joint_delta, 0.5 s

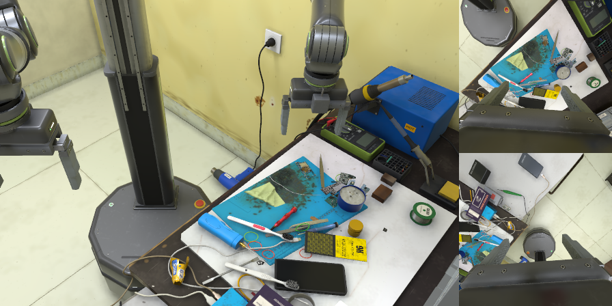R joints 53 -17 64 -6 -115 22, 598 10 378, 0 0 -100, 0 -100 0, 110. L joints -14 56 107 55 -86 10, 323 491 246, 0 0 -100, 1 100 0, 110. Torso joints 945. Camera 1022 301 836, -72 1 -69, 1 100 0

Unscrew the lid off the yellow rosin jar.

R500501500501500500500 L567513400522493245444
